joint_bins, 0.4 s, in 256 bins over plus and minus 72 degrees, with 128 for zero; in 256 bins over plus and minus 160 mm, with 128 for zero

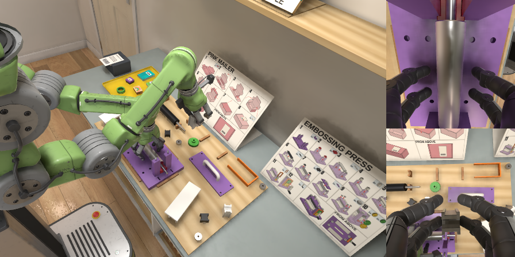R joints -4 -16 71 72 130 133 -135, 552 -173 300, 37 0 -93, 0 -100 0, 19, tips 18 -18 146, 18 18 146, -18 18 147, -18 -19 147. L joints -37 -13 63 36 33 -106 70, 417 -52 63, 0 1 -100, -100 0 0, 57, tips 19 37 147, 18 -36 146, -18 -36 146, -18 36 146. Torso joints 824. Base. Camera 119 -595 895, 47 48 -74, 78 -63 9

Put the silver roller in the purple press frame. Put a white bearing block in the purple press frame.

128 128 128 128 128 128 128 39 128 128 128 128 128 128 128 128 128 128 128 128 128 123 137 134 134 115 133 132 128 131 128 128 126 128 128 126 128 128 131 128 127 128 128 128
